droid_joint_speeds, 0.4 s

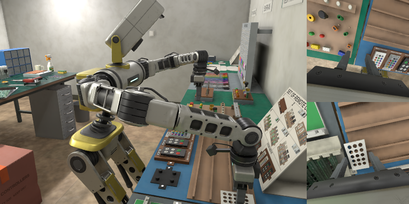R joints 97 38 -114 65 -73 74 -163, 557 -288 829, 0 6 -100, -10 99 6, 64. L joints 93 74 -79 123 99 -101 -126, 347 299 945, 0 0 -100, 7 -100 0, 45. Torso joints 331. Base. Camera 518 -908 1300, -32 90 -30, 94 33 -1

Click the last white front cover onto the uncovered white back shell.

[-0.03, 0.00, 0.01, -0.02, 0.01, -0.01, -0.03, 0.51, 0.00, 0.00, 0.00, 0.00, 0.00, 0.00, 0.00, 0.60, 0.000, 0.000, 0.000, 0.000]
